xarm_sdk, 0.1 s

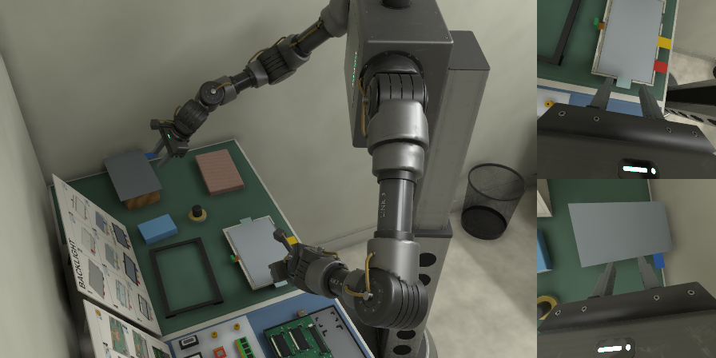R 683 -177 121, 59 -4 -80, 43 -83 36, 40. L 282 241 93, 25 -54 -80, -90 -43 0, 46. Base. Camera 275 1217 1244, 4 -76 -65, -100 -4 -1
right.set_servo_cartesian([682.8, -177.5, 121.3, 155.9, -28.2, 39.7])
right.set_gripper_position(307)
left.set_servo_cartesian([282.5, 241.4, 93.3, 180.0, -36.8, -64.8])
left.set_gripper_position(357)
base.move(0.0, 0.0, 0.0)

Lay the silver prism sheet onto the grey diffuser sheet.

right.set_servo_cartesian([702.6, -232.1, 125.4, 157.8, -26.7, 38.3])
left.set_servo_cartesian([282.3, 241.4, 93.5, 179.9, -36.8, -64.8])
base.move(0.1, 0.0, 0.0)
